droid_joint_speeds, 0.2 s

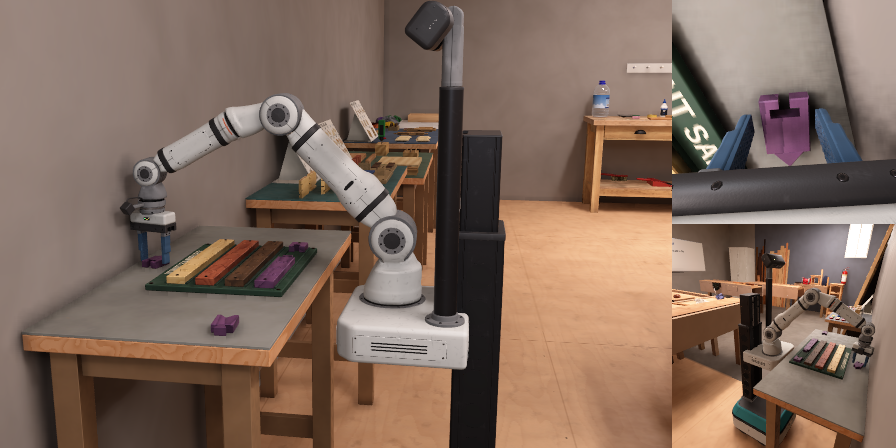R joints -3 37 82 0 61 -73, 673 34 23, 0 0 -100, 97 -24 0, 58. Torso joints 388. Base. Camera -129 1768 505, 18 -96 -21, -98 -18 0

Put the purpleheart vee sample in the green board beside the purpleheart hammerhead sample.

[0.00, 0.01, 0.01, 0.00, -0.02, 0.00, 0.68, 0.000, 0.000, 0.000, 0.00]
